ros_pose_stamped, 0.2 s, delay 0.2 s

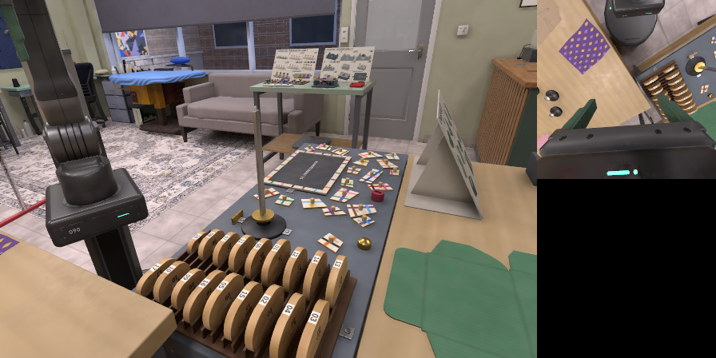R 445 -87 458, 0 0 -100, 0 100 0, 110. Base. Camera 1063 5 464, -76 49 -43, 56 83 -5
pose: {position: {x: 0.4447, y: -0.0874, z: 0.4584}, orientation: {x: 0.000, y: 1.000, z: 0.001, w: 0.002}}
gripper: {position: 0.1100}
base: {forward: 0.0000, left: 0.0000, turn_left: 0.000}

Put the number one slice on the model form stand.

pose: {position: {x: 0.4513, y: -0.0839, z: 0.4563}, orientation: {x: 0.000, y: 1.000, z: 0.000, w: -0.001}}
base: {forward: 0.0606, left: 0.0290, turn_left: -0.116}
